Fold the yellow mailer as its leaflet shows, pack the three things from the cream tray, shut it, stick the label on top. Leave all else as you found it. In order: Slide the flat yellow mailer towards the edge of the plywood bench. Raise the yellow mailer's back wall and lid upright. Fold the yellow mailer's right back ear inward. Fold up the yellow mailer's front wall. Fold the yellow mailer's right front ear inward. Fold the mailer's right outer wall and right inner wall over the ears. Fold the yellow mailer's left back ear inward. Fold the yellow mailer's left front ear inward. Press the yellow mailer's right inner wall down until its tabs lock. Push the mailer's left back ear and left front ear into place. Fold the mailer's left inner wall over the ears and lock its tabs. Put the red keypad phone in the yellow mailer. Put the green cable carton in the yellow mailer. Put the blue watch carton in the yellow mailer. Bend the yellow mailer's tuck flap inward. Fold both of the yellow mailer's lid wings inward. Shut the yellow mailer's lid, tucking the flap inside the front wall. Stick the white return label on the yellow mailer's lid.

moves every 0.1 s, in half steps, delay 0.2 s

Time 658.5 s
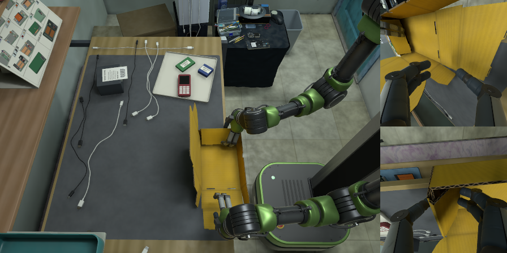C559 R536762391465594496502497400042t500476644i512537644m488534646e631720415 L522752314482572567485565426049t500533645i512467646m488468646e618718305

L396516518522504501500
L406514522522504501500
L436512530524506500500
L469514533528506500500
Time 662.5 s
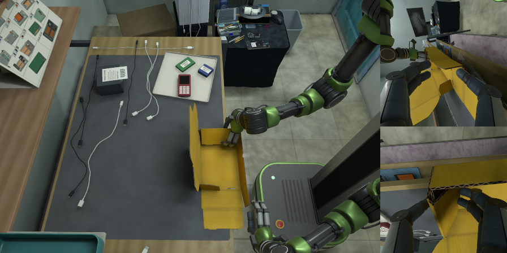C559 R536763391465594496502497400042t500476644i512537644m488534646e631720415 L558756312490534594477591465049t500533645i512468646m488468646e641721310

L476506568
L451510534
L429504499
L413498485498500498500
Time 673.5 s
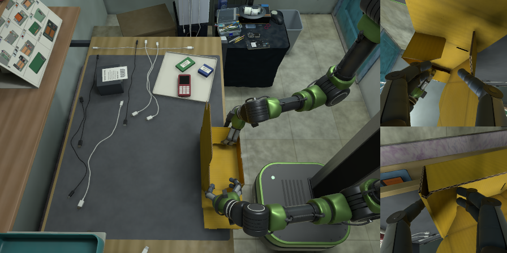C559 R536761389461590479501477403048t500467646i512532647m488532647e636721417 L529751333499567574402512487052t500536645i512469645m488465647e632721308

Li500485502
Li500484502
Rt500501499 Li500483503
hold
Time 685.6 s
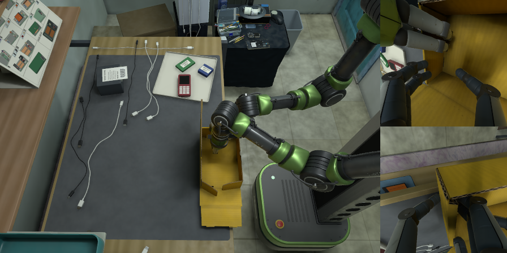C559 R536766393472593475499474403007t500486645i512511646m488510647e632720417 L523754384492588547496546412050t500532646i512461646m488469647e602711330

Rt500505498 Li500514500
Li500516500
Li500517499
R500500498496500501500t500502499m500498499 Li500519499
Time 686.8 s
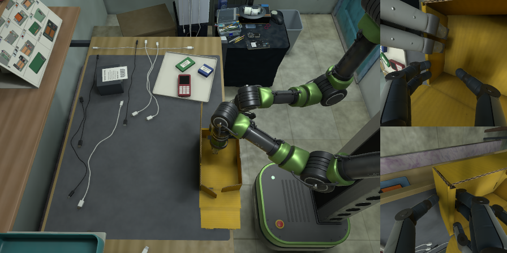C559 R536760393473590465500463407016t500482644i512515646m488515647e633720417 L523753383492587548496548412046t500532646i512469646m488469647e602711330

R491468536498488484500i500504500 Lm500499500
R489490536498490486500t500499500 Li500517499
R494512525
R498528512
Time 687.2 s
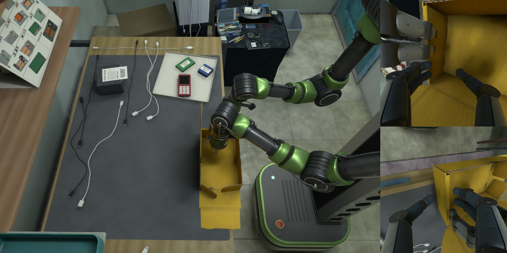C559 R537752396483590460502460408038t500472645i512526647m488527647e627720417 L523753383492588548496548412045t500532646i512470646m488470647e601711330

R501532504 Li500516499
R502532500 Li500515499
R502534498 Li500495501
R502534498i500496502 L502514502i500488501
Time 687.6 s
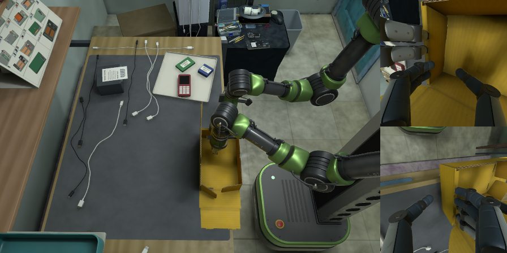C559 R536753400488590459503459409041t500471645i512530646m488528646e625720417 L523754383492588547496547412042t500532646i512480646m488467646e602711330

Ri500495502 Li500488501m500504501
Ri500493503m500497501 L502514502i500491500
Ri500492503m500496501
Ri500491503 Lm500505501
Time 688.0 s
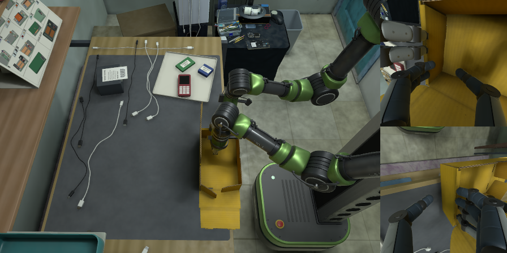C559 R536754400487589457504457410043t500471645i512533645m488530646e625720417 L523754383491588547496547412045t500532646i512474646m488466646e602711330

Ri500490503m500495500 Li500498500
Rt500493500i500496503m500501500 L502510502t500501500i500497501
Rt500492500i500498504m500504501 L502490502i500496501
R501528496i500499504m500505501 L504466497498502498500
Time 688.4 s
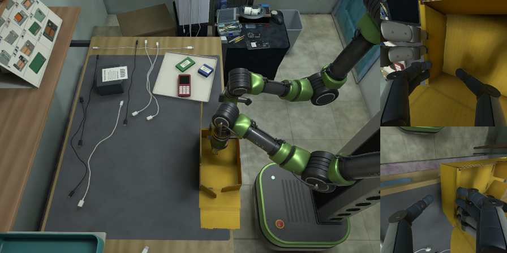C559 R536754400487589456504457410043t500471645i512533645m488530647e625720418 L523754383491588547496547412047t500532646i512470646m488466646e602711330

R503508495m500505501 L510440472506504501500t500501500i500495500m500504501
R503486491510502500500i500497503 L515424437519504505500i500497500m500499500
R501462478518506509500m500503500 L515434401527506506500i500500499m500497500
R496446462525510520500m500501500 L514452379531506507500i500501500
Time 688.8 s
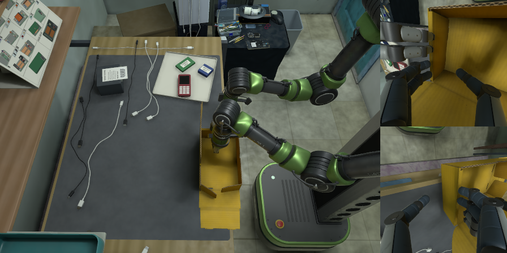C559 R536754401488589457503457410054t500464645i512536647m488535647e625720418 L524748381491587548495548412048t500533646i512466647m488471647e602711330

R491452439530512524500i500501499 L508472369532508509500
R486470421532512523500i500502498 L504486368532508509500i500501500
R480488410531512520500i500503498m500499499 L500494368532508509500
R476500409529512518500 L498498369532508509500
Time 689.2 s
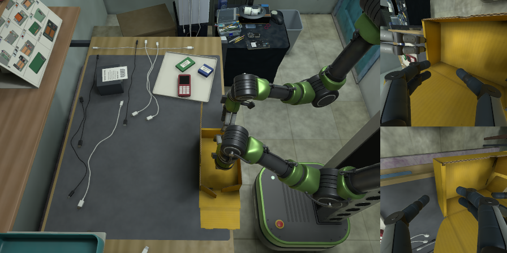C559 R534747394478593470502470405054t500464645i512533648m488537647e625720416 L526740361490577563490563423049t500533646i512467647m488468647e610716318

R477514413524510513500 L496500369532506509500
R480530424520510509500 L495506371532506509500
R488554449512510502500 L487530389532506509500
R494576475505510495500 L477558413532506509500
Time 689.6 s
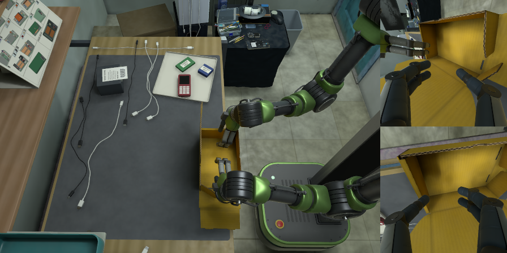C559 R530747379467594488497486401055t500464645i512535647m488535646e621718409 L525739339489562577483576437049t500533646i512467646m488468647e616718309

R499590492506516487500 L467586444532506509500
R498592498507522481500 L463594471529506508500
R500582500507520483500 L474572488519504505500
R500566502 L487538496
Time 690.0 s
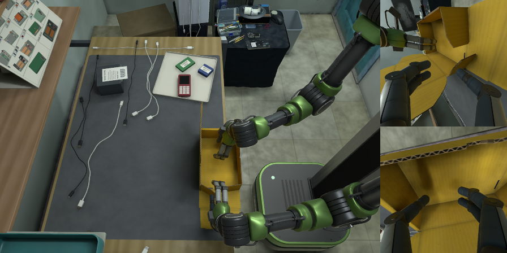C559 R528760374470595496489492401055t500464645i512536647m488535646e617717405 L520749325490545589476585454049t500533646i512467646m488468647e615718304

R504542501 L498512500502500502500
R507540505500500498500
hold
Rt500501502i500501502
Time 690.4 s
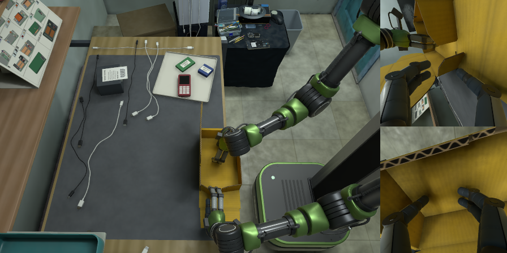C559 R528766374474597501482496402055t500463644i512535645m488535646e612715402 L518755324491539592474588460049t500533646i512467646m488468647e611716302

Ri500501502
hold
Ri500501503
hold
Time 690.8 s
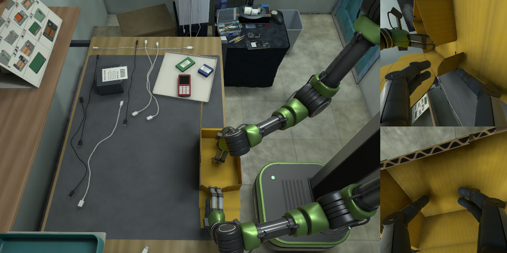C559 R528766374475597502482497402055t500463645i512535645m488535646e611715401 L518756324491539592474588460049t500533646i512467646m488468647e611716302

Rt500500502 L497500505
Ri500502503 L495502505
Rt500501502i500502503
hold
Rt500501502i500503503
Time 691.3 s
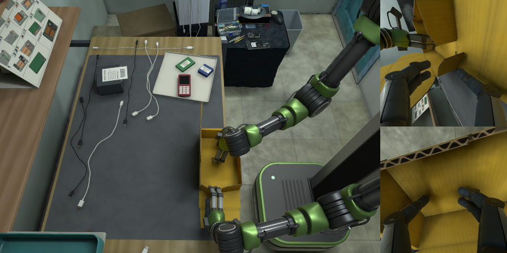C559 R528766374475597502482497402055t500463645i512535646m488535646e611715401 L518756325491539592474588460049t500533646i512467646m488468647e611716302

Ri500503503
L498500500
Ri500503503 L503504504502500502500
L512510510507502505500
L523516531505502507500
Ri500504503 L535518557494498511500
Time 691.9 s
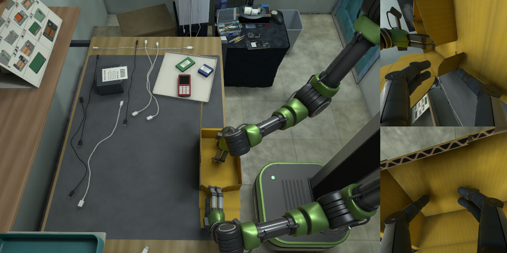C559 R528766374475597501482497402055t500463646i512535646m488535646e611715401 L518756325491538592473588461049t500533646i512467646m488468647e611716302

L537516581482494513500
L527512595477492512500
Ri500505503 L504508594483494507500
L478504584494498503500
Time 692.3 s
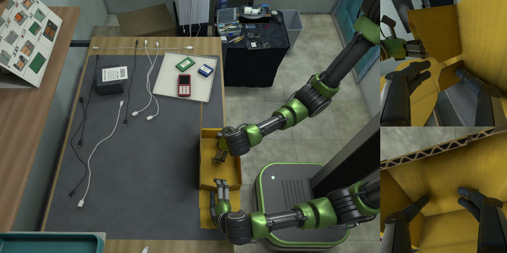C559 R528766374475597501482497402055t500463646i512535647m488535646e611715401 L524759335487542590468584456049t500533646i512467646m488468647e620719305

R505542503 L460504567
Rt500500501 L451502550504502499500
Ri500505502 L456502533504502499500
L470502517
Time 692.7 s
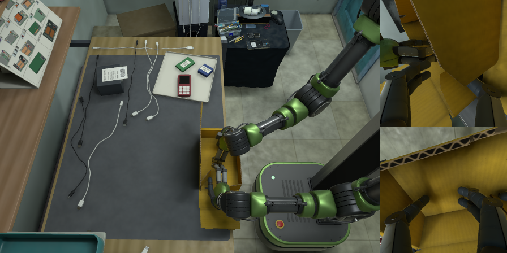C559 R528766374475597501482496402055t500464646i512535647m488535646e611715402 L521759348485546588467581452049t500534646i512467646m488468647e622719308

L496502499
L530500473498498500500
Ri500506502 L550498444500500500500
L546496416506502497500
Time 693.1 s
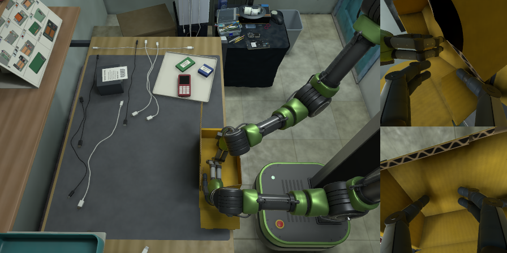C559 R528766374475597501482496402055t500463646i512535647m488535646e611715401 L517759350485544588467582453049t500534646i512467646m488468647e617718309

L537494407511504492500
L538494419516506483500
Rt500499500 L547496450514506476500
L553494492512504472500
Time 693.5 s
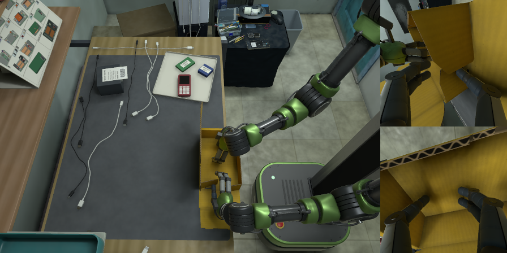C559 R528766374475597501482497402055t500464646i512535647m488535646e611715401 L526758337487542590468584457049t500534646i512467646m488468647e623720307

L549494529507502477500
L542498560
Ri500506503 L534504549t500496499
Rt500501502 L520506499t500495499
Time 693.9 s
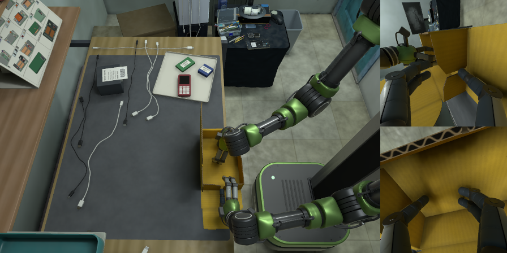C559 R528766374476597501482496402056t500463645i512537646m488535646e611715402 L532756335493537593478590462052t500537646i512467646m488468647e624720306

Rt500500502i500504503 L510506458
Ri500503503 L505506455t500495499
Rt500498502 L506506473
Ri500501502
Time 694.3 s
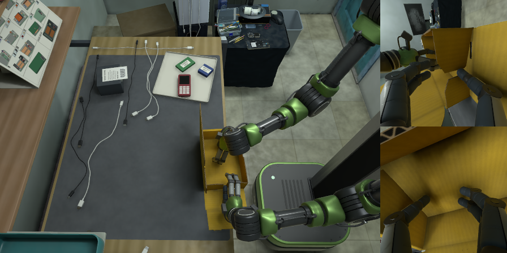C559 R528766374476597500482496402055t500465645i512539647m488535646e611715402 L535756336493536593479591463050t500534646i512467646m488468647e626720307

Rt500498502i500500502 Lt500496500
Ri500499502 Lt500496500
Ri500498502 L505504505
L501502492
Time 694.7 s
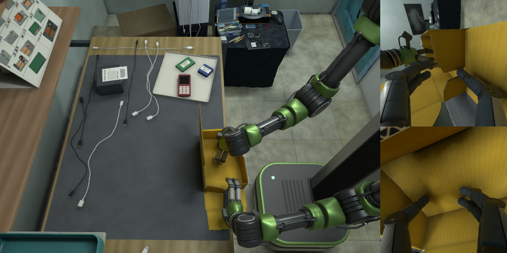C559 R528766374476597501481496402057t500464645i512539647m488535646e611715401 L535756333493537593479590463050t500534645i512467646m488468647e626720306

Rt500498502i500497502 L498500474
Ri500496502 L506492448
L516484431t500496500
Ri500495502 L515484441t500500501
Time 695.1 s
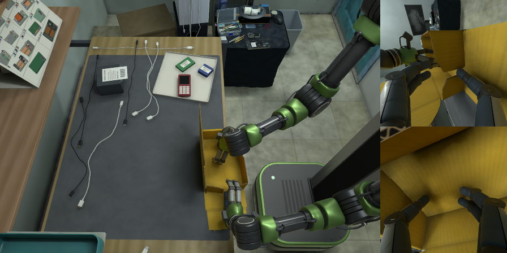C559 R528766374475597501481496402057t500463645i512539647m488535646e611715401 L535756330494537593480591463048t500533645i512467646m488468647e625720306

L509492466t500502500
Ri500494501 Lt500503500
hold
Ri500493501
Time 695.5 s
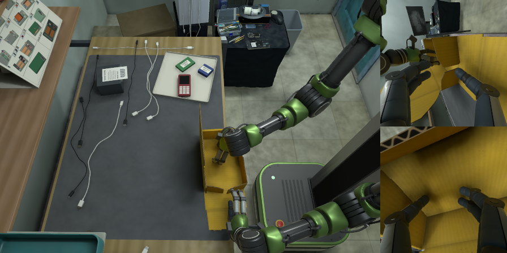C559 R528766373475597501481496402057t500463646i512539647m488535646e611715401 L538754321495537593481591463047t500532646i512467646m488468647e625720304

hold
Ri500492501
hold
L494504503
Ri500491501 L492504503
hold
Ri500490500
Rt500499501
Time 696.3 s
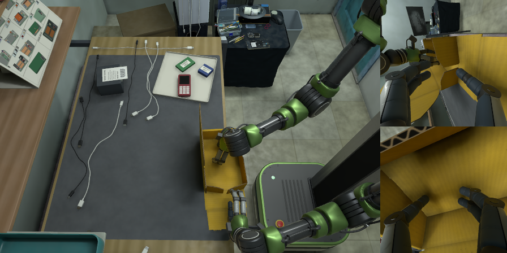C559 R528766373475597501481496402057t500463646i512538647m488535646e611715401 L538754321495537593481591463049t500533646i512467646m488468647e625720304

Ri500489500
Rt500500501
Ri500489500 L487504508500498500500
Rt500502500i500495500m500499500 L466510517499494506500
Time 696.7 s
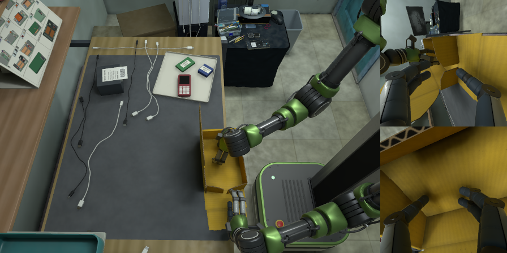C559 R528766373475597501481496402057t500462646i512538647m488535646e611715401 L537754321495537593481591463049t500533646i512467646m488468647e625720304

Rt500506500i500494500m500496500 L445516527498490510500
Rt500508499m500495500 L432520531496486513500
Ri500492500 L446520543492486515500
Rt500506500i500492500 L481518562487488518500
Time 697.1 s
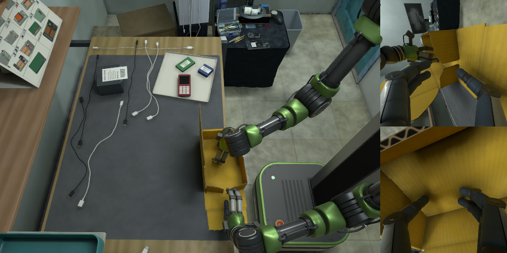C559 R528766373475597501481496402057t500463645i512539646m488535646e611715401 L533755323491537593479590462049t500533646i512467646m488468647e623719304

R503538506t500504501 L506516580483490519500
Rt500503501i500492501m500501500 L510512592482492515500
Rt500502501i500493501m500502500 L493508590485494508500
L472506581492498503500
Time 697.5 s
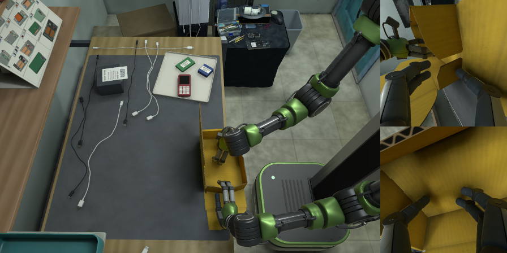C559 R528766374475597501481496402054t500465644i512541645m488531646e611715401 L528758332481542589474585455049t500533646i512467646m488468647e627720307

Rt500501501i500494501m500502500 L457506565500500500500
Rt500502501 L448506546504502499500
Ri500493501 L456504529506502499500
Rt500503501m500499500 L470502515
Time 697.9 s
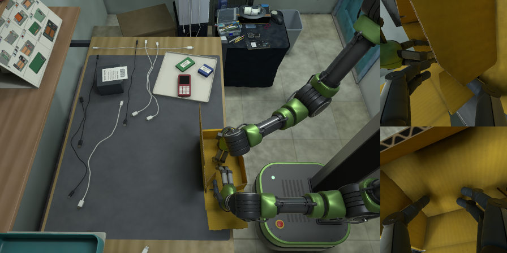C559 R528766374475597501481496402055t500464644i512541645m488533646e611715401 L525759346478546586471581449049t500534646i512467646m488468647e628720308

Rt500504501 L485502508
Ri500493501
hold
Rt500503501
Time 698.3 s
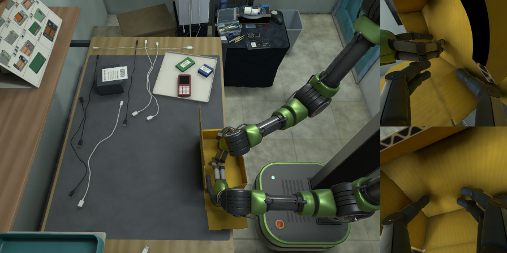C559 R528766374475597501481496402055t500464644i512540645m488533646e611715401 L520759350478544587471582451049t500534646i512467646m488468647e622719309

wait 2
Rm500501500
hold
L509502493
L537500474498498500500
L553498449498500500500
Rm500499500 L553494421504502499500
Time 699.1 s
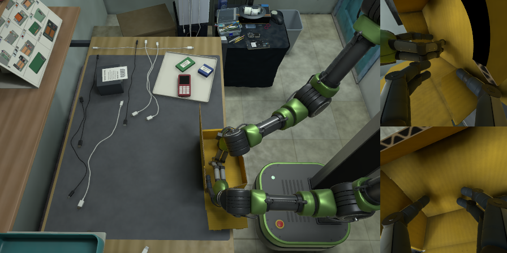C559 R528766374475597501481496402055t500464644i512541645m488533646e611715401 L520759349478544587471582451049t500533646i512467646m488468647e623719309

L540492403511504494500
L531494396516506483500
L544494416517506477500
L574496456516504475500
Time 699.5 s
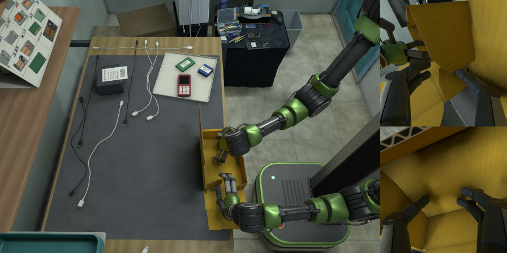C559 R528766374475597501481496402055t500464644i512541645m488532646e611715401 L529758336480542589472584454049t500533646i512467646m488468647e630720308

L581498502511502478500
Rm500501500 L544500540502502486500
L503502562495500493500
L486506579
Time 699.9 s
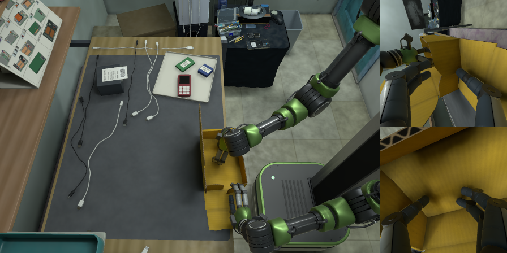C559 R528766374475597501481496402055t500464644i512540645m488532646e611715401 L541757329486536592483591462049t500533646i512467646m488468647e633721307

L495506584500500498500
L516504580506502499500
L533502568508502501500
Rm500499500 L542502550510502500500
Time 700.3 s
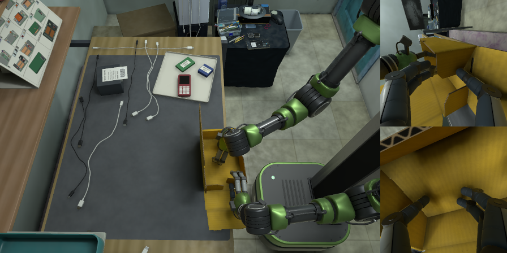C559 R528766374475597501481496402055t500464644i512540645m488533646e611715401 L541758341487538592485590460049t500533646i512467646m488468647e635721308

L537502533510502500500
L523502519
L509502509
hold
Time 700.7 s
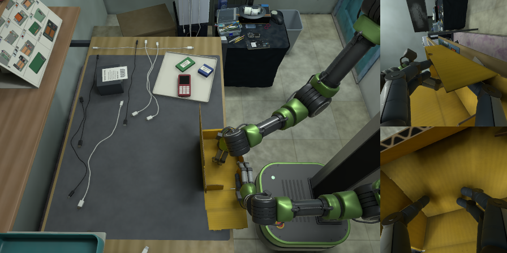C559 R528766374475597501481496402055t500464644i512540645m488532646e611715401 L548758349488533594484592465049t500534646i512467646m488468647e642721309

Rm500501500
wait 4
Rm500499500
L487500494496498501500
L462500473490498500500
L446498448488498500500
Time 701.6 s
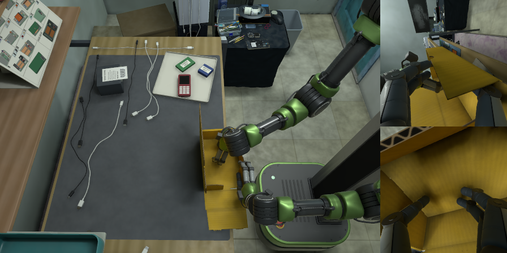C559 R528766374475597501481496402055t500464644i512540645m488533646e611715401 L548757350489532594484593466049t500534646i512467646m488468647e643721309

L448498421494500499500
Rm500501500 L470496407502500498500
L496496410
L512496429
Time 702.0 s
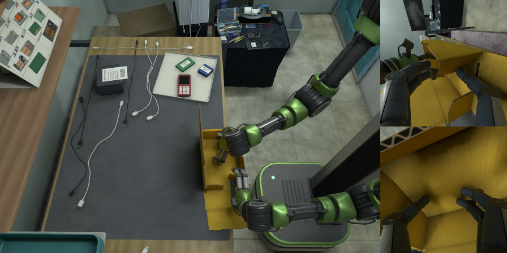C559 R528766374475597501481496402055t500464644i512541645m488532646e611715401 L541757340488536592484591462049t500534646i512467646m488468647e636721308

L512498462
hold
L500500498
Rm500499500
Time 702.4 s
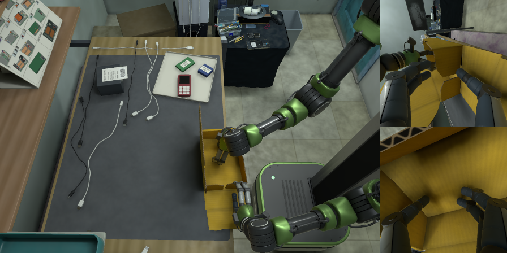C559 R528766374475597501481496402055t500464644i512540645m488533646e611715401 L542756329488535593484592463049t500534646i512467646m488468647e634721308

hold
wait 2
L521504477502498500500
L545504453506494499500
Rm500501500 L565508435514486498500
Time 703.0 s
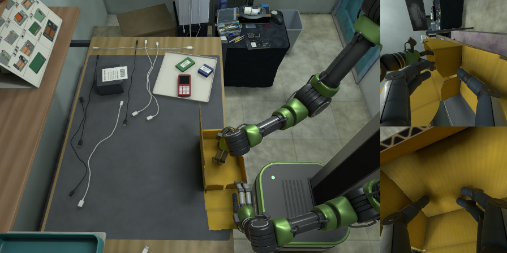C559 R528766374475597501481496402055t500464644i512540645m488532646e611715401 L543756329488535593484592463049t500534646i512467646m488468647e634721308

L571510433524478496500
L571516433530474495500
L569526437532472495500
L555548447532470495500
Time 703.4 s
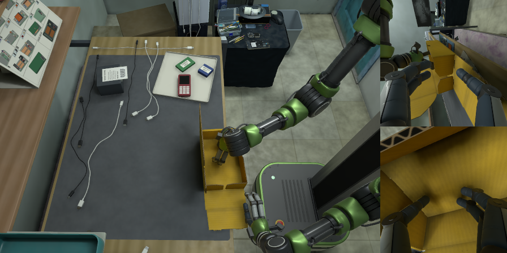C559 R528766374475597501481496402055t500464644i512540645m488533646e611715401 L553757318480527594488595471049t500534646i512467646m488468647e641721310

L538572460533470493500
Rm500499500 L520590473533470493500
L509600482531470493500
L504604487531470493500
